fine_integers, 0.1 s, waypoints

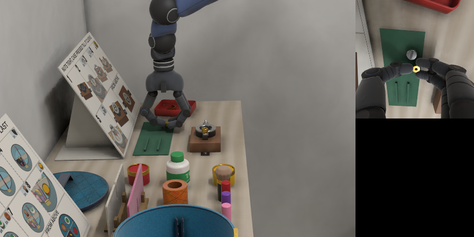R 851 -407 819, 0 0 -100, -99 -12 0, 5, tips 0 -15 158, 15 11 159, -15 13 160. Base. Camera 495 1182 1459, 19 -92 -36, -98 -18 -5
85056,-40688,81878,-23499,20846,-9,459,0,-1497,15766,1517,1150,15912,-1517,1274,15999,0,0,0

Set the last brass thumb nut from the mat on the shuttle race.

83673,-40245,86098,-28113,13103,-2534,111,0,-1297,15765,1517,1050,15912,-1517,1067,15899,-3,-3,-1
